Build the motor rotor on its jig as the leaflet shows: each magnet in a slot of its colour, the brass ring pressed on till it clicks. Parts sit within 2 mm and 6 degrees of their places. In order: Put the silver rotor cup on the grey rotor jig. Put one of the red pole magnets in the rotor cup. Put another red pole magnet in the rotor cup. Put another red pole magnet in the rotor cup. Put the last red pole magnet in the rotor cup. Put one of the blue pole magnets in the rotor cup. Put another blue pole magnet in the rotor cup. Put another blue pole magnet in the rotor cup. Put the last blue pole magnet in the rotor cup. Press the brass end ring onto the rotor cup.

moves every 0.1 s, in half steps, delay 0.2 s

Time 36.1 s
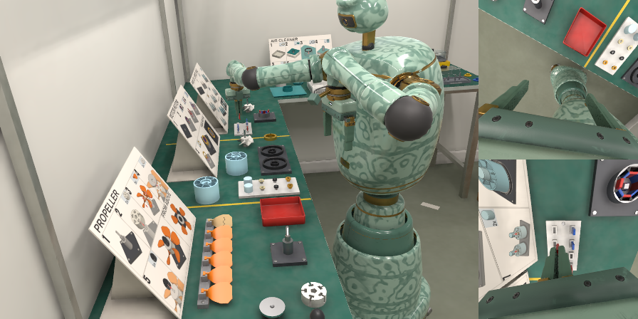C525 R490663731501600501594499535004e507604660 L561620521501600501473500596110e582581454

R563498570500434500500e527524561
R562498566500434500500
R564498565502434499500
R564498565502434499500
R566500566500436500500
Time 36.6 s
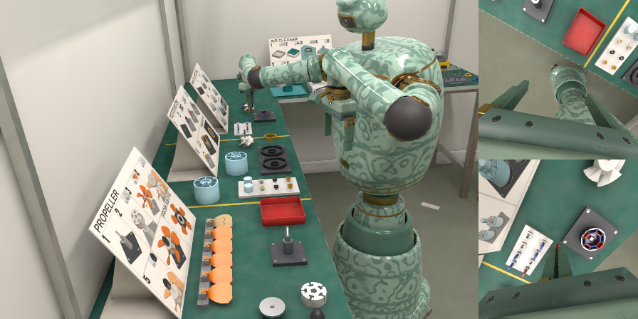C525 R506662747500600501558499581004e514609676 L561620522501600501473500596110e582581454

R558504561500436500500
R549508553501436502500
R531514536501448502500
R516518516502470499500
R503518503502488499500
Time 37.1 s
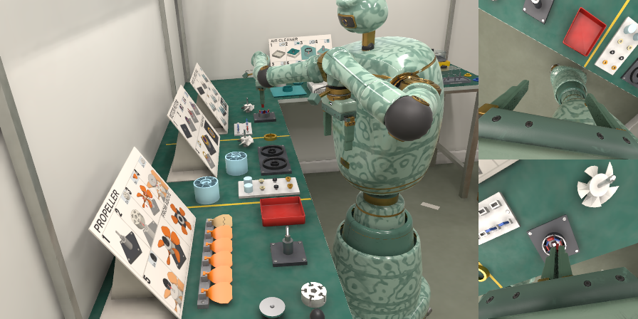C525 R520664761499600501507500600004e525612690 L561620522501600501473500596110e582581454

R500512500
R500506500
hold
hold
hold
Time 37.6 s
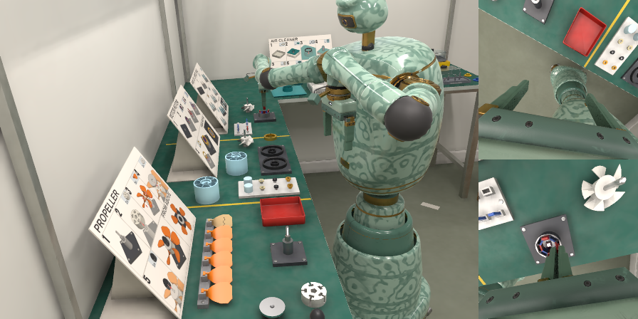C525 R520667761500600501501499600004e525614690 L561620522501600500473500596110e582581454

R500500500
R501504502
R501506502
R500508500
R500510500
R500512500
R500516500
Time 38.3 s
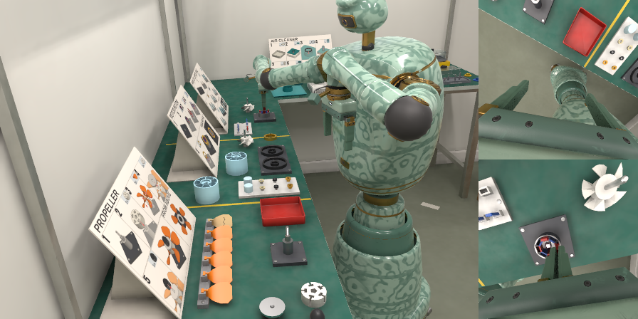C525 R520669762500600501501499600004e526615690 L561620522501600500473500596110e582581454

R498520501
R501500502
hold
hold
hold
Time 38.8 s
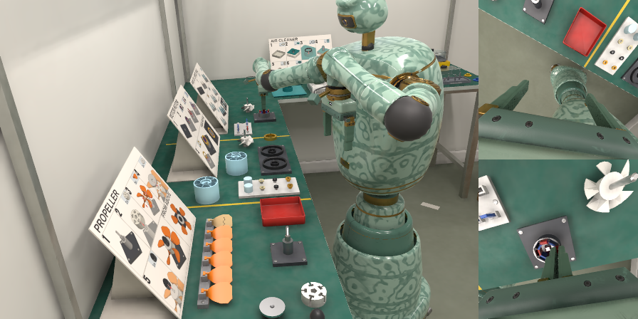C525 R519670762500600501501499600004e526615691 L561620522501600500473500596110e582581454

R500500500
hold
R500498500
R500492500
R500486500
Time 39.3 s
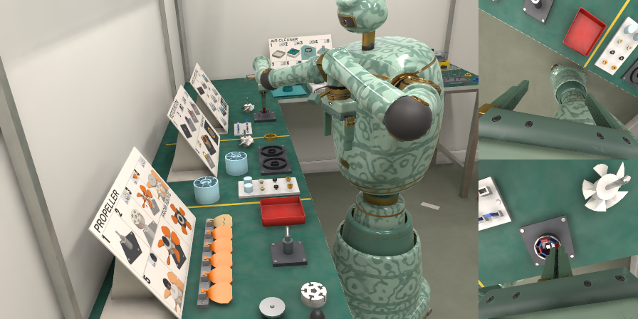C525 R520669762500600501501499600004e526615690 L561620522501600500473500596110e582581454

R500486500
R502490499
R502494499
hold
R500498500
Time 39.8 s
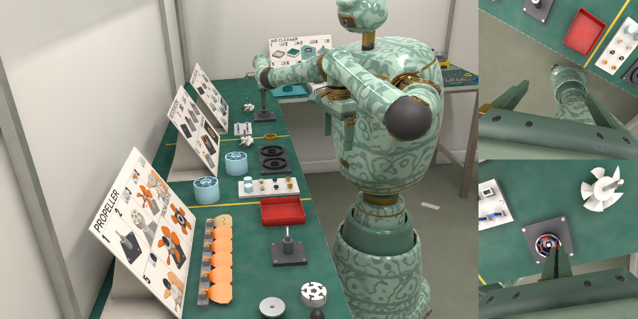C525 R520666762500600501501499600004e525614690 L561620522501600500473500596110e582581454

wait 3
R502502499499500503500
R502504499499502504500
R500506500500504506500
R500506500
R500508500501502504500
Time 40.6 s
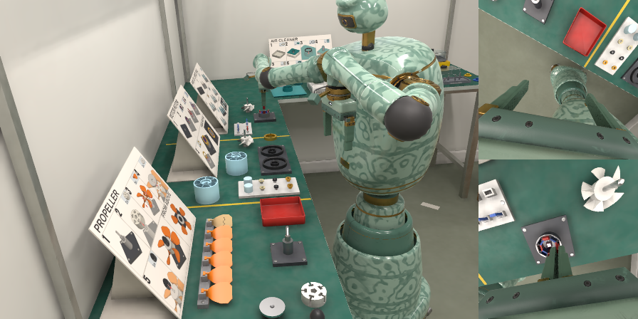C525 R520667762498600501502499600004e525614690 L561620522501600500473500596110e582581454

R502510499
R502510499
R500510500
R500512500
R500512500
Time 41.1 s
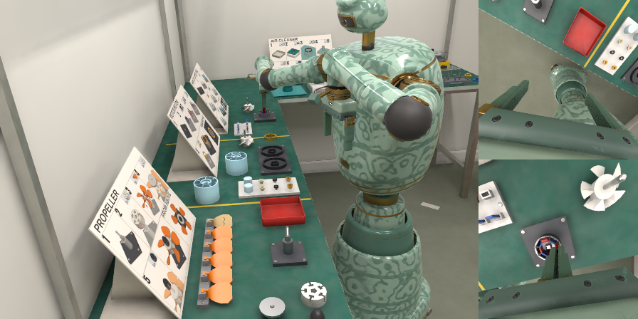C525 R520669762495600502504499600004e526615690 L561620522501600500473500596110e582581454

R500510500
R501510502
R503510501
hold
hold
